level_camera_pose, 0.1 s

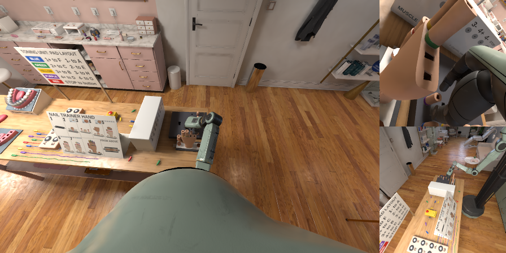R 14 796 520, 2 98 18, -91 -6 41, 17, tips 19 31 149, 20 82 150, 8 52 89, -13 48 80. Base. Head -6 55. Camera 1722, 0 82 57, 100 0 0
R503699380502598518409494541017t500500500i500500500m500500500r500500500 B500500500 E500500

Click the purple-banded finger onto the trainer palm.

R503703380502598518409494542017i499499500m499500499 E499500
